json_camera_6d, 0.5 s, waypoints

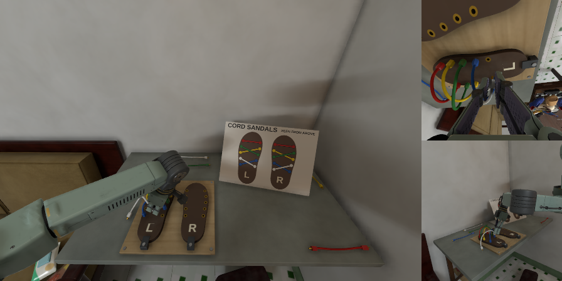R -204 243 573, -41 69 59, -23 54 -81, 12. Base. Camera 608, 0 -84 -54
{"arm": {"position": [-0.204, 0.243, 0.573], "rotation": [0.881, 0.470, 0.062, -0.234, 0.544, -0.806], "gripper": 0.012}, "base": [0.000, 0.000, 0.000]}

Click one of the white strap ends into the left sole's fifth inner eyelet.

{"arm": {"position": [-0.185, 0.260, 0.593], "rotation": [0.883, 0.467, 0.048, -0.235, 0.529, -0.816], "gripper": 0.000}, "base": [0.000, 0.000, 0.000]}
